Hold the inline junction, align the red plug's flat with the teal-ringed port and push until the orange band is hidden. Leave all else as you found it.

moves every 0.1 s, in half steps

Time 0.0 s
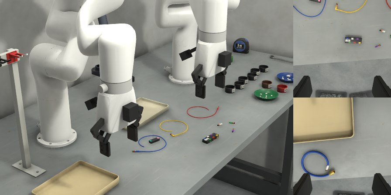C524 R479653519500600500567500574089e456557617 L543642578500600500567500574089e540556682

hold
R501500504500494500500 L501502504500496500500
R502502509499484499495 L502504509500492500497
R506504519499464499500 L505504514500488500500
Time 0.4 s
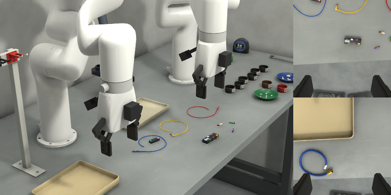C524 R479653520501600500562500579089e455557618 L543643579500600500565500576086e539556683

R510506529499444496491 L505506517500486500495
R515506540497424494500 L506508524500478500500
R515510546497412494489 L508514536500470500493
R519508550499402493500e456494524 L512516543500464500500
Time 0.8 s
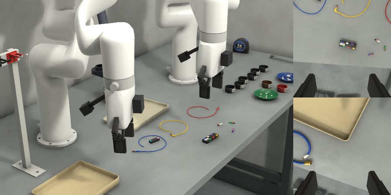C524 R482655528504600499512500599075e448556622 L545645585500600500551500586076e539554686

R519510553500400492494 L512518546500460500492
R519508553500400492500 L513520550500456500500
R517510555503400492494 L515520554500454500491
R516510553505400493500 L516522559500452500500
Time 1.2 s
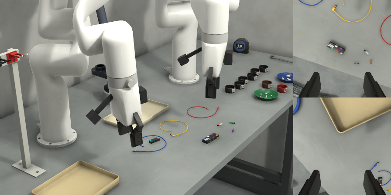C524 R486657539509599505446500584066e439554624 L547649595500600500523500597064e538551694

R517510555506400495494e471490489 L517524560500450500491
R519508553507400496500e477490486 L516522559500450500500
R516508553507400496493e480490481 L516522559500450500492
R516508553509400498500e480488475 L516522559500450500500
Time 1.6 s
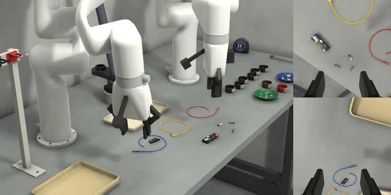C524 R489659549504599514404500529056e433552621 L550653607500600500488500599053e538549702

R516510553507400499494e484490474 L516522559500450500491
R517508552508400500500e489490473 L516524559500448500500
R516508553508400500494e491492473 L514522557500450500491
R515510552508400503500e494492473 L516522559500450500500
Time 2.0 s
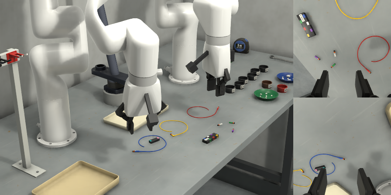C524 R492660560492598519408500461046e431550616 L554658618500600500454500589040e537547710

R515510552507402505494e497492473 L516522559500450500492
R516510550505402506500e500494476 L516524559500450500500
R516512550505400506494e501496477 L516524559500450500493
R516514550504400507500e502496479 L515522554500454500500
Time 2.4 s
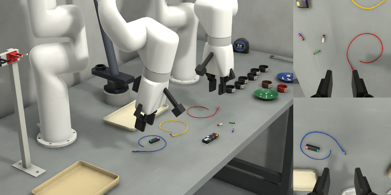C524 R495663570477597512454500411037e430549611 L557663630500600500426500568030e535547717

R516514550504400507493e502496482 L513522550500456500494
R516516550501402507500e503498486 L512520546500460500500
R518518549500402508495e505498487 L511520544500462500497
R516520547498406507500 L510516537500470500500
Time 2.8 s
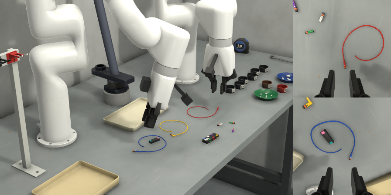C524 R498666580469595493521500402029e431548608 L559667639500600500411500545024e534547723

R515518540498416507500 L507514529500478500500
R510516532498436504500 L505508517500484500500
R509510522499458501500 L504508516501486501500
R505506512499478501500 L504504510500490500500
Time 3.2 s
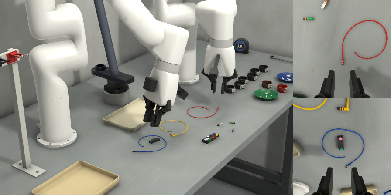C524 R500669586472594480558500418029e432548607 L560668643500600500406500534024e533547725

R501502504500490500500
hold
hold
R500502500500502500500
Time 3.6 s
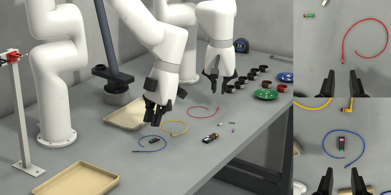C524 R500669586473594480560500420029e431548607 L560669644500600500406500533024e533547725

hold
hold
L499506499
L499516496
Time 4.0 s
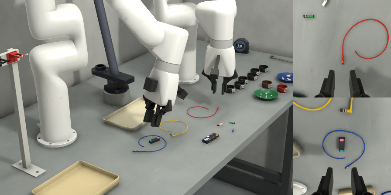C524 R500669586473594480560500420029e432548606 L560669643500600500406500533024e533547725

L496528493
L495536491
L495540488
L495540488
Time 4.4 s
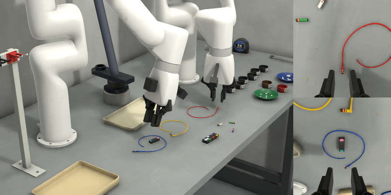C524 R501669586473594480560500420029e432548606 L559676642500600500406500533024e535547717

L495536491
L496530496
L500524497
L500520500
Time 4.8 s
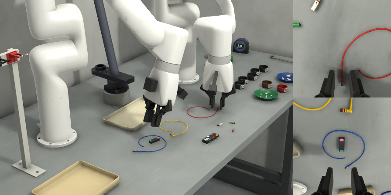C524 R501669586473594480560500420029e432548606 L559682640500600500406500534024e538547709

L501514501
L500508500
hold
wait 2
L500504500
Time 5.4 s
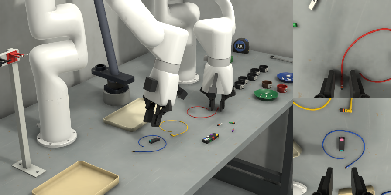C524 R500669586473594480560500420029e432548606 L559684640500600500406500533024e538548707

L500508500
L501508501
L501504499
hold
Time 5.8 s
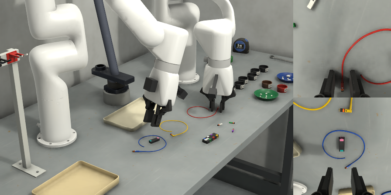C524 R500669586473594480560500420029e432548606 L559685640500600500406500533024e539548706

L500502500
hold
L500502500500500500490
L500502500500500500490
L500502500500500500490
L500502500500500500479
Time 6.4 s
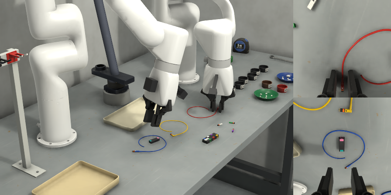C524 R500669586473594480560500420029e432548606 L559685640500600500406500533015e539548706

hold
hold
hold
hold
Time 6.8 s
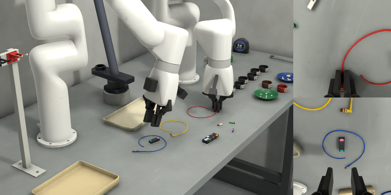C524 R500669586473594480560500420029e432548606 L559685640500600500406500533005e539548706

hold
hold
hold
hold
L499492501
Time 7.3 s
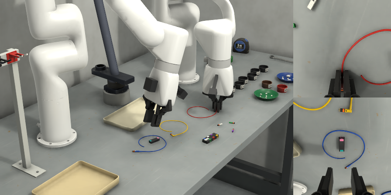C524 R500669586473594480560500420029e432548606 L559685640500600500406500533004e539548706

L500482503500498500500
L501472504500482500500
L505472509500462500500
L506480516500442500500
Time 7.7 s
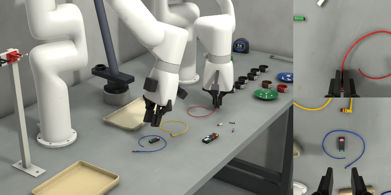C524 R500669586473594480560500420029e432548606 L559681641500600500402500522004e537547711

L506490519500430500500
R500502500499500501500 L506496519500426500500
R501504501497500506500 L508498520500426500500
R501506501495500507500 L508500520500426500500
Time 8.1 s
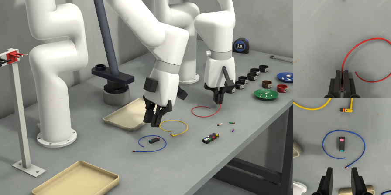C524 R500669586471593479559500420029e433548604 L560679645500600500404500472004e535547716

R501506501495500507500 L508500520500426500500
R501512504494500511500 L506500522500424500500
R504514504491500514500e550512392 L508500520500424500500
R507516505488500514500e559524384 L506502522501424501500
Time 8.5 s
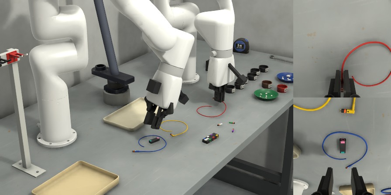C524 R501672587465590475559501419029e440549590 L562679649500600500430500428004e533547719

R507516505488498514500e561532404 L508502520500426500500
R506518503489500515500e563536426 L508500520500424500500
R504520502489500515500e563536450 L508500520500426500500
R504518504488500514500e560536467 L508500520500424500500
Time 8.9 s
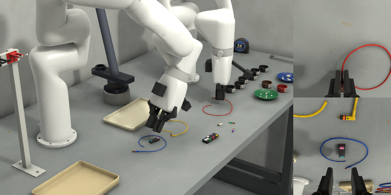C524 R502675587457585469559501419029e452555575 L563680653500600500475500403004e531547721

R501518504488500514500 L506500522500424500500
R504516504491500511500 L506500522501424499500
R501516501494500508500 L508502520501426499500
R501514501495498507500 L506502519500426500500
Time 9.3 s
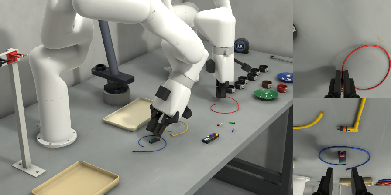C524 R503678588450579464559500419029e461561571 L565680657501600500527500404004e527548723

R501512501496498504500 L505506520501426501500
R501512501 L504510516500430500500
R501510501 L501516510500438500500
R500508500 L497520506500460500500
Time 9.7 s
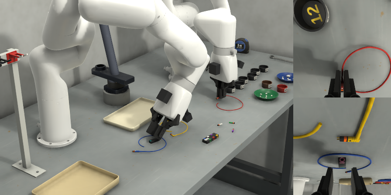C524 R503681588449577462559500420029e464564571 L565681660500600500565500424004e526548722

R500506500500500500500 L496518498
R500506500 L494514497
L497508497
R500504500 L499502496
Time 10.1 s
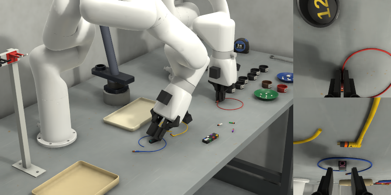C524 R503682588449577462559500419029e465564571 L564684660500600500574500433004e528547718

L499500496
L497500497
hold
hold
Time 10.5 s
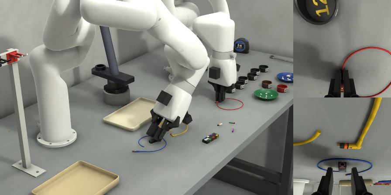C524 R503682588449577462559500419029e465564571 L564685660500600500574500432004e528547718

hold
R500502500
R501506499
hold
R500504500
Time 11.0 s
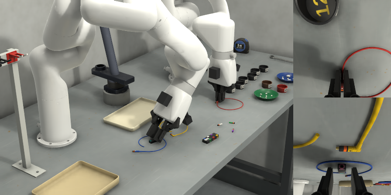C524 R503683588449577462559500419029e466565570 L564685660500600500574500432004e528547718

hold
R500502500500500500471
R500500500
hold
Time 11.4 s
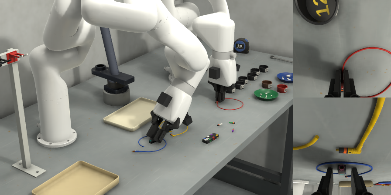C524 R503683588449577462559500419029e466565570 L564685660500600500574500432004e528547718

hold
hold
hold
hold
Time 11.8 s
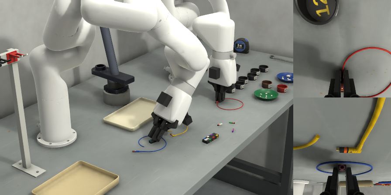C524 R503683588449577462559500419012e466565570 L564685660500600500574500432004e528547718

hold
hold
hold
R500490500 L499498501
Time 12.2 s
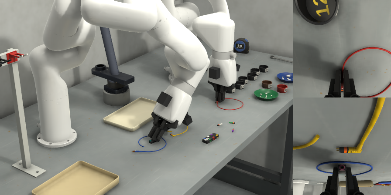C524 R503683588449577462559500419011e466565570 L564685660500600500574500432004e528547718

R501478501500502500500 L496498501
R511466515500520500500 L491496505
R520464531501542501500 L487496509
R532474550501566501500 L483498511
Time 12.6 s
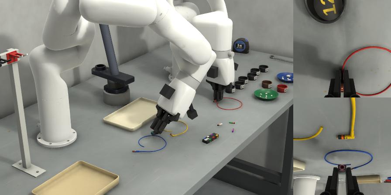C524 R505677592443577472544500410011e465564571 L562684661500600500574500432004e526548720

R535490562501582501500 L481500512
R539500567500590503500e529534476 L481502512
R543502571501592501500e518526475 L485504511
R545502570501592501500e504516478 L490504507
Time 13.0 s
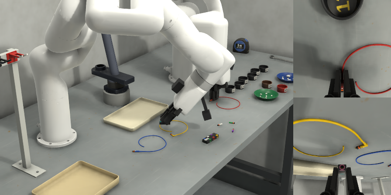C524 R513676606437577509485500401011e470569568 L559684663500600500574500432004e524548724

R548502570501594499500e492504480 L493504504
R548502567501594499500
R546502569501594499500 L499500501
R549502569501594499500
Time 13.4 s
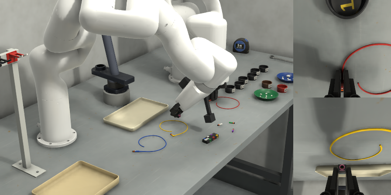C524 R522677619454577545430499429011e467569565 L558685664500600500574500432004e524548724

R549502569501594499500
R551502567501594499500
R549500566501594499500
R549502566500596497500e481482512
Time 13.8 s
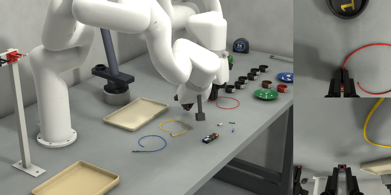C524 R532677633489577563401499484011e462564567 L558685664500600500574500432004e524548724

R550502563499596499500
R548504562499596499500
R548504562499592499500
R540510556499582499500
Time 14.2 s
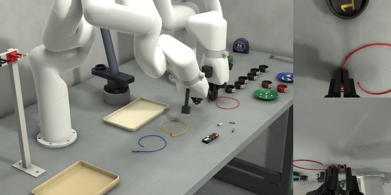C524 R543677645528577558411499545011e465565569 L558685664500600500574500432004e524548724

R533516545499570499500
R521522532499546499500
R512526519497522500500
R507524507
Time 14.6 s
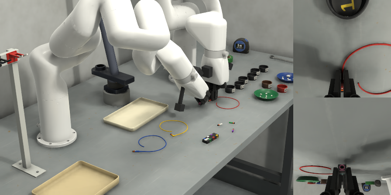C524 R546681651543577547426500567011e478577569 L558685664500600500574500432004e524548724

R503518506500502500500
R500512503
R500506503
R500504500
